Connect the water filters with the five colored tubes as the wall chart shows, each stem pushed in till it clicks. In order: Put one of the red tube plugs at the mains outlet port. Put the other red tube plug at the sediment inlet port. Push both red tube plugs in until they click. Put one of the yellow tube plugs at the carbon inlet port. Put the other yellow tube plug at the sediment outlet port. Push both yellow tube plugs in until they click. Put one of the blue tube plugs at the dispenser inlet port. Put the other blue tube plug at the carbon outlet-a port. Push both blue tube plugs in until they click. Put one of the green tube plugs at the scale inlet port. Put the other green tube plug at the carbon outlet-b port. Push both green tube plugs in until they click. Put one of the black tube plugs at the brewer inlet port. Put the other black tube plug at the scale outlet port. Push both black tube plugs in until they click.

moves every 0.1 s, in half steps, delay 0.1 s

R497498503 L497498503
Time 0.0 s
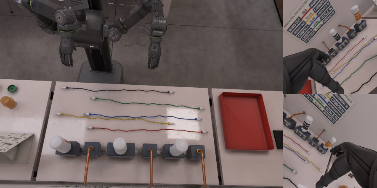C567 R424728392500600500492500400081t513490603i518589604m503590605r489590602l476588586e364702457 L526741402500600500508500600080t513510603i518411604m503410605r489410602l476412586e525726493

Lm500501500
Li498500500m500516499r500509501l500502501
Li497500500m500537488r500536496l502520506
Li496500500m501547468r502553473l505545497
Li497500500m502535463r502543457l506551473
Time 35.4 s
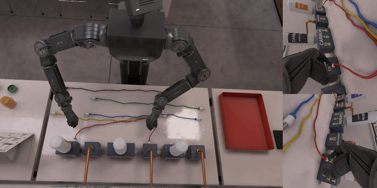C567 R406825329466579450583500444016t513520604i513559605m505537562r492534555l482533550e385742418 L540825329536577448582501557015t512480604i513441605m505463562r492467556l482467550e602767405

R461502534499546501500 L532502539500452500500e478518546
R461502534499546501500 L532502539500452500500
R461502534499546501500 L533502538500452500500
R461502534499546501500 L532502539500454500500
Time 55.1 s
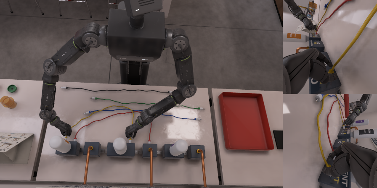C567 R399838314499580440600500498008t513525605i513554606m505536562r492534555l482532550e395753391 L503837314502580439600500503010t513477604i513444605m505464562r492466555l482467550e582769375

R503498497t500502499i500497499 Lt500496500i501505500
R501496493t501510497i502489497m500500499 Lt500496500i501505500
R501496487t500502500i500499500m501500500 L503500500t500499500i500501500
R501496482t500506498i501494498m500500499 L501500499t500490497i501510497m500500499r500500499l501500499
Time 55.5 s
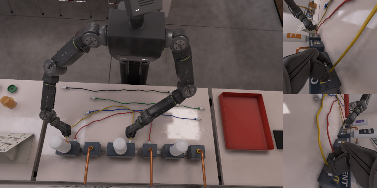C567 R399838313499580440600500498000t513530604i514546605m505536562r492534555l482532550e395753390 L503837314502580439600500503002t513471604i513450606m505464562r492466555l482467550e582769375

R503498477t501517494i503484493m500500498r500500498l501501498 L501500496t500498500i500502500m500499500r500501500l501500500
R503498477t500518492i503482491m500500497 L501498490t500493498i501508498m500500499r500500499
R503496475t500516494i503484493r500500497 L501500484t501484494i503517493m500500498r500500498l500500498
Rt500517493m500500497l500500498 L503500477t502479490i504522489m500500497
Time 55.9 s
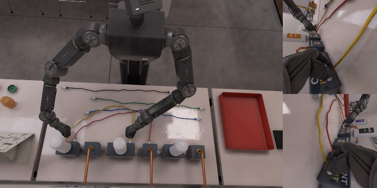C567 R399837311499580440600500498000t515531604i514546605m505537560r492534553l483533548e397754387 L502837313502580439600500502000t513469604i514453605m505463562r492466555l482467550e581769374

Rt500517493i502483492r500500498 L503500475t501483493i503518492r500500497
R503500494m500500497r500500498l500500498 L502500472t500485494i501515493m500500497l501500498
R503500503t499516494i501484493r500500498l500500498 L502500472t500487495i501514494r500500498
R504500507t499515494m500500497r500500498 Lt501491497i502509496m500500497r500500498l500500498
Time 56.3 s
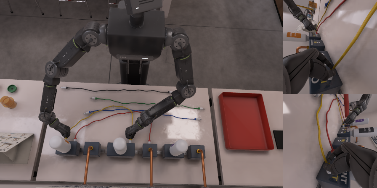C567 R398837311499580440600500498000t515531604i515546605m505537557r492533551l482533546e397754388 L502837311502580440600500502000t513468604i513453605m505463558r492466552l483467547e580768372

R504500507t499513495i500487494r499500498l500501498 Li502509497r500500498l500500498
R504502507t497510497i496490496m500500498 L507500490t500488496i502512495m500500498r500500498
Rt497511496m500501498r500501499 L507500498t501483493i503517492m500500498r500499498l500499498
Rr500501499l500501499 L506502503t501481492i503520491m500500498
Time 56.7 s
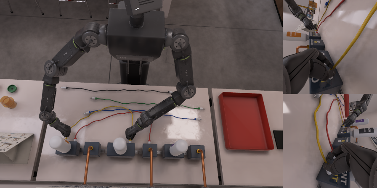C567 R399837312499580439600500498000t514531604i515546605m505537554r491533549l482534544e396753389 L502837311502580440600500502000t514468603i514453605m505463555r492466549l482467545e581768372

Rt500508498i501492497r500501499 L506500506m500500498
Rt500504499i501496499m500500501r500501500 Li504519491m500499498r499499499l500499499
Rt499503499m500500502r500501501l500499501 Lt501482493i503518492
R501498501m500499503r500501502l500499502 Lt501485494i503516493
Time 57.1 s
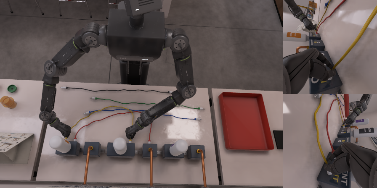C567 R399837312499580440600500498000t514530604i514546605m505537554r492535548l482535543e396753389 L502837312502580440600500502000t513468604i514453605m505462553r492465548l482465543e581769373

Rt499504499r500500502 Lt501487495i502514494r500499499
Ri500496499m500500502l501500502 Lt500489496i501512495
Rt499504499i500497499m500500502r500499501 Lt500491497i501510496
Rt499503499r500500501
R503498500i500498499m500500502r500500502l500499501 Lt500492498i501509497
Rt499502500m500500502l500499502 Li502510497
Ri500498500 Lt501491497
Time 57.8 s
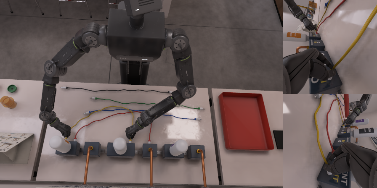C567 R399837312499580440600500498000t513530605i513547606m505537559r492535552l482533548e396753389 L502837312502580439600500502000t514468604i514453605m505462553r492464547l482465543e581769374

R503498500t499503499i500497499r500500501 Lt500492497i501509497
Rm500500501 Lt500494498i501507498m500500501
Rt499503499 Lt500496499i501505499m500501502r500500501l500500501
Rt499502500 Lt500497499i501504499m500501503r500501502l500501502
R503494503t499501500i500499500r500499501 L503496500t499498499i500502499l501501502
R503488506t499496500i500504500m500500501r500500501l500500501 L504490504t499503500i499497500m500500504r500500503l501502502
R502476510t499492500i499510500m500500502r500500502 L504478510t499509500i499490500m500500505r500501503l500501505
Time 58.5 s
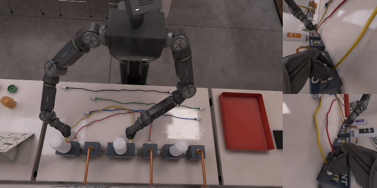C567 R399837312499580440600500498000t513530605i513547606m505537560r492534553l482533548e395753390 L502837312502580439600500503000t513469604i514453605m506463556r492465549l482466545e582769374

R502464518500502500500t499491500i499512500l500500501 L503464520500498500500t500511501i499489500m500500503r500502504l500501504
R502458527500512500500l500500501 L506452537500490500500t500508500m500500502r500502503l500500503
R505458535500524500500m500500501l500500501 L512444559500476500500m500500502r500501502
R506462540499536499500 L539448563499464501500r500500502l500500501
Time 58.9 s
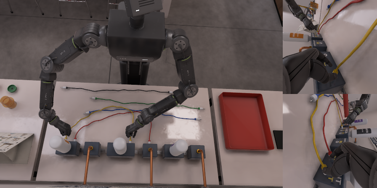C567 R399832315496580440600500493014t512521605i513558605m505537562r492534555l482533549e388747398 L503831316504580440600500506014t513479605i513442605m506463560r492467553l482467549e586770380

R509464542499540499500 L574466556497458500500m500500502
R513472541500542500500r500499501 L605484541499456499500
R522480538500542500500 L619496532499456499500r500499501e551494588
R530490538499544501500 L625500530499456499500e551486583
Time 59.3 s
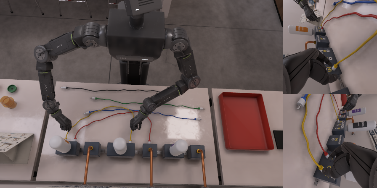C567 R400826322481580443595500469015t512520605i513559606m505537562r492534555l482533550e383739408 L516825325518580443595500530015t513480604i513441605m506463562r492467555l482467550e593772397

R536496538499544501500 L625502530499456499500
R537498539499544501500 L625502530499456499500
R540500539500544500500 L625502530499456499500
R540502539500544500500e515522537 L626502528499456499500
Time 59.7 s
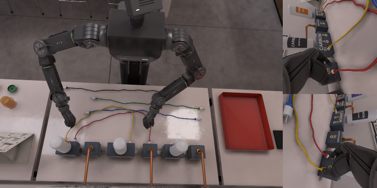C567 R405825329466580450583500444016t512520605i513559606m505537562r492533556l482533550e383740416 L538825330533580449584500554015t513480604i513441605m506463562r492466556l482467550e601768410

R539502538499544501500 L628502530499456499500
R540500536499542501500 L628502530499456499500
R539500538499542501500 L626502528499456499500
R537500536500544500500 L626502528500456497500
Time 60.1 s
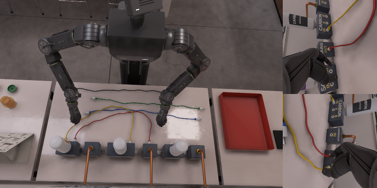C567 R412826336454579460565500424016t512520605i513559606m505537562r492533556l482533550e387745422 L561825336545580459568500574015t513480604i513441605m506463562r492466556l482467550e607762421

R537502536500544500500 L626502528500454497500e525466541
R537502536501544501500 L626502528500454497500
R539500535500544503500 L626502528499456499500
R539504535500544503500 L626502528499456499500
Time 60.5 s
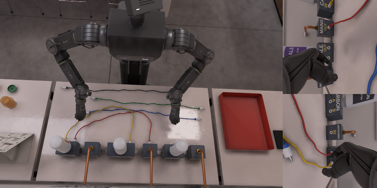C567 R418826343445579474543500410016t512520605i513559606m505537562r492533556l482533550e395754429 L583825341554579473545500589015t513480604i513441605m506463562r492466556l482467550e611756428

R536510535499544501500e564556526 L626502528500456497500
R533518532500544500500e570554520 L626508528500456497500
R529524528500542500500 L623516525500456497500
R527524524500538500500 L609526523500460497500
